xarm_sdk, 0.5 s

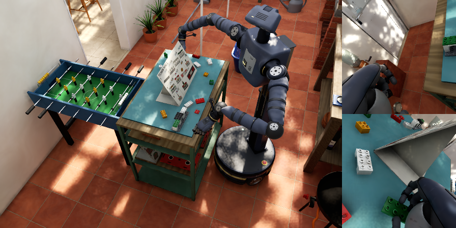R 326 -649 922, 0 0 -100, 47 88 0, 16, tips 17 24 107, 18 66 108, 7 45 63, -10 42 57, -22 41 52. L 520 221 1034, 0 0 -100, -100 0 0, 35, tips 15 -12 111, 15 -81 112, 6 -43 74, -10 -40 66, -21 -39 59. Base. Camera 947 1181 2437, -16 -63 -76, -94 32 -7
right.set_servo_cartesian([325.7, -649.1, 922.2, -179.8, 0.1, 152.0])
right.set_gripper_position(145)
right.move_thumb(17.2, 23.7, 107.0)
right.move_index(17.7, 65.6, 108.4)
right.move_middle(6.7, 44.7, 63.2)
right.move_ring(-10.3, 41.7, 56.9)
right.move_little(-21.7, 41.3, 51.7)
left.set_servo_cartesian([520.1, 221.3, 1033.9, -179.9, 0.1, -89.9])
left.set_gripper_position(314)
left.move_thumb(15.2, -11.9, 111.0)
left.move_index(15.3, -81.2, 111.9)
left.move_middle(6.4, -43.4, 73.7)
left.move_ring(-9.6, -40.0, 66.1)
left.move_little(-21.5, -39.0, 59.5)
base.move(0.0, 0.0, 0.0)

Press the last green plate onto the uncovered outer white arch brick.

right.set_servo_cartesian([325.4, -642.9, 1056.9, -173.8, -0.8, 152.5])
right.set_gripper_position(9)
right.move_thumb(16.4, 26.8, 104.2)
right.move_index(18.7, 55.3, 103.9)
right.move_middle(6.7, 44.7, 63.0)
right.move_ring(-10.5, 41.9, 56.7)
right.move_little(-21.7, 42.2, 50.8)
left.set_servo_cartesian([519.9, 221.4, 1033.7, -179.8, 0.0, -89.9])
left.set_gripper_position(315)
left.move_thumb(15.2, -11.7, 111.0)
left.move_index(15.2, -81.2, 111.8)
left.move_middle(6.4, -43.0, 73.0)
left.move_ring(-9.7, -40.1, 65.6)
left.move_little(-21.3, -38.9, 59.5)
base.move(-0.1, 0.0, 0.0)
